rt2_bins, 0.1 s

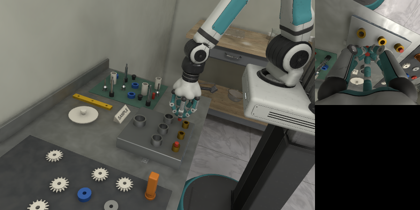R 373 162 131, 0 0 -100, 59 81 0, 10, tips 0 -13 146, 12 -4 147, 8 10 147, -8 10 147, -13 -4 146. Base. Camera 329 923 638, 15 -82 -54, -95 -27 15

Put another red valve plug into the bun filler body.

0 124 137 127 128 128 128 255 128 128 128 128 128 128 128 128 128 128 128 128 128 128 128 128 128 128
